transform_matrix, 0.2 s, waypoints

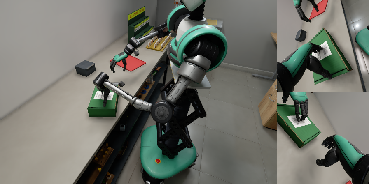R 416 -141 990, 9 1 -100, 93 37 9, 60, tips 15 10 125, 21 84 126, 4 84 125, -12 85 121, -27 87 110. L 465 117 946, 11 7 -99, -8 99 7, 96, tips 15 12 123, 21 -105 125, 4 -106 125, -13 -107 122, -28 -104 102. Base. Camera 261 836 1594, 1 -77 -63, -100 -3 3
right matrix: -0.366 0.926 0.091 0.416 0.930 0.367 0.011 -0.141 -0.023 0.089 -0.996 0.990; gripper: 0.060; thumb: 0.015 0.010 0.125; index: 0.021 0.084 0.126; middle: 0.004 0.084 0.125; ring: -0.012 0.085 0.121; little: -0.027 0.087 0.110
left matrix: -0.991 -0.082 0.107 0.465 -0.075 0.994 0.075 0.117 -0.112 0.066 -0.991 0.946; gripper: 0.096; thumb: 0.015 0.012 0.123; index: 0.021 -0.105 0.125; middle: 0.004 -0.106 0.125; ring: -0.013 -0.107 0.122; little: -0.028 -0.104 0.102
base: 0.000 0.000 0.000

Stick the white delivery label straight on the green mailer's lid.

right matrix: -0.366 0.926 0.091 0.417 0.930 0.367 0.010 -0.141 -0.024 0.088 -0.996 0.990; gripper: 0.059; ring: -0.012 0.084 0.122
left matrix: -0.991 -0.083 0.106 0.449 -0.075 0.994 0.077 0.116 -0.112 0.068 -0.991 0.958; index: 0.022 -0.107 0.124; little: -0.028 -0.104 0.103
